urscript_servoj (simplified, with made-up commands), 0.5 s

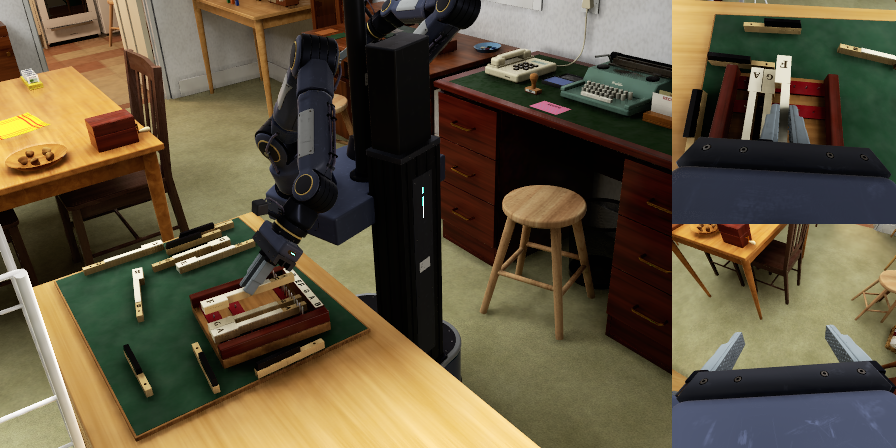R joints 13 -44 -14 137 13 36 119, 296 -308 247, 80 14 -59, 23 -97 9, 110. L joints 4 -41 -126 89 41 46 77, -267 613 95, 25 67 -70, 94 -35 0, 11. Torso joints 461. Base. Camera -1220 1289 844, 63 -61 -48, -73 -68 -9
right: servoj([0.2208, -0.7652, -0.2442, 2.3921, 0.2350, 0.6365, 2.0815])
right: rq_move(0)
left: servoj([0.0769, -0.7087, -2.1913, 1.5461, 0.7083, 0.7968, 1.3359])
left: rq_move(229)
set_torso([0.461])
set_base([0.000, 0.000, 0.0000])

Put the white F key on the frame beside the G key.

left: servoj([0.0622, -0.7143, -2.1976, 1.5430, 0.6971, 0.7916, 1.3374])
left: rq_move(254)
set_base([0.000, 0.000, -0.0004])
